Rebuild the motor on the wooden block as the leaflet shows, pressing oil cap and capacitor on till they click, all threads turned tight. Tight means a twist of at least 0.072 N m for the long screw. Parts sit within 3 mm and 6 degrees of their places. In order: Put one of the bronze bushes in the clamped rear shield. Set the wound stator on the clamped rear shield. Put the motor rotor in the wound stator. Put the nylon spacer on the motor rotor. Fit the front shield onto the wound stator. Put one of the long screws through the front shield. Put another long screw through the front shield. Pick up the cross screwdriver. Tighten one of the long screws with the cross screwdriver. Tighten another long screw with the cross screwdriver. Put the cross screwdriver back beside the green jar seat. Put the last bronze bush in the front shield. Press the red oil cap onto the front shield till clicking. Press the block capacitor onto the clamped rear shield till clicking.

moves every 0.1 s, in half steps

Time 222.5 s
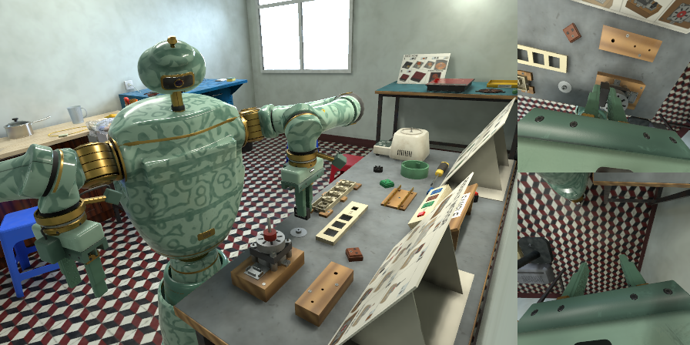C523 R416595361500600500591500458056e347552377 L519600421500600500437500423015e557552479

L385472456
L387494455
L404536463
L428576474
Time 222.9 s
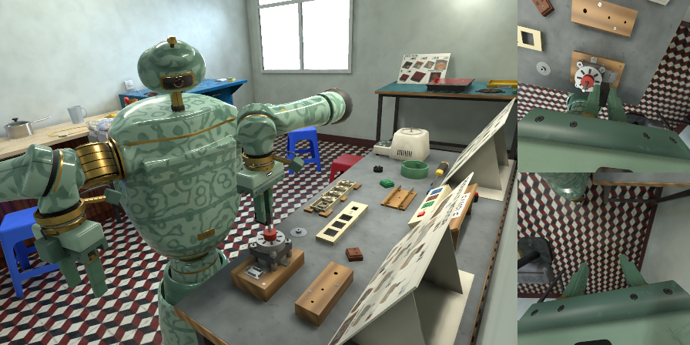C523 R416595361500600500591500458056e347552377 L493598411500600501437501423015e544548461

L460596487
L485594496
L498574500
L500550502498500500500
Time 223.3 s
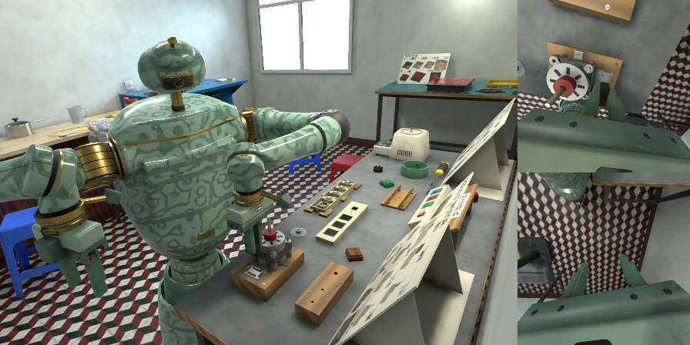C523 R416595361500600500591500458056e347553377 L487615409500600501437500423015e542560456

L500524502
hold
hold
hold
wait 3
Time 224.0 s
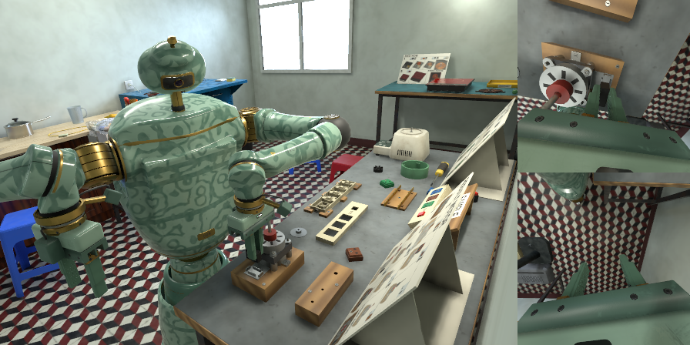C523 R416595361500600500591500458056e347553377 L487620409500600500437500423015e543563456

L498514498
L495528495
L495534495500498502500
L497530496
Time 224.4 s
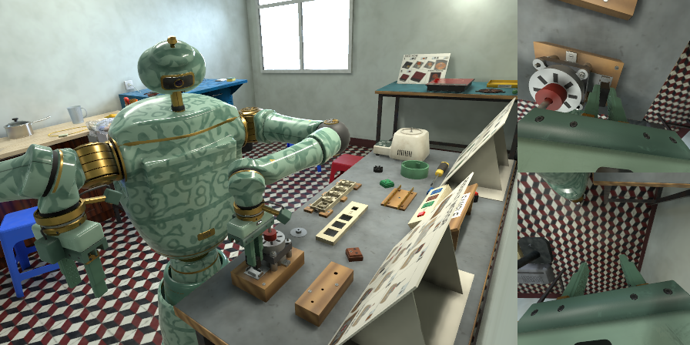C523 R416595361500600500591500458056e347553377 L487625408499600501437500422015e542566455

L500522498500500500500
L498516500
L498514500
L498516500
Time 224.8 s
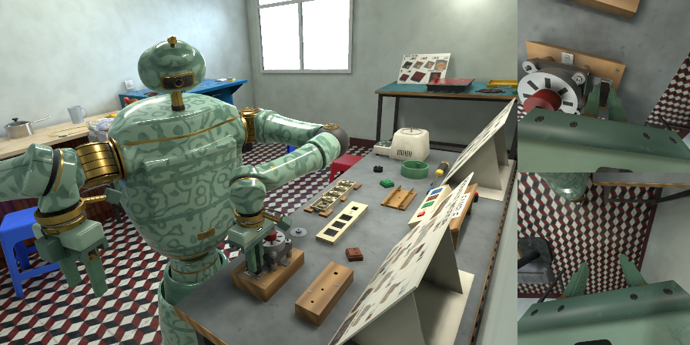C523 R416595361500600500591500458056e347552377 L487628408499600501437500422015e542569455

L498518500
L498518500
hold
hold
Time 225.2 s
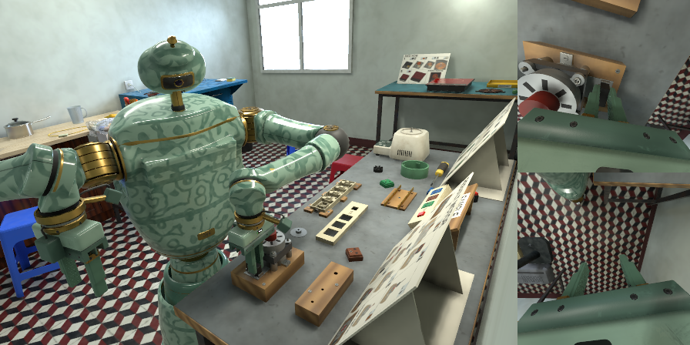C523 R416595361500600500591500458056e347552377 L487629408500600500437500422015e541569455

hold
L498504500
L498496500
L498494498
hold
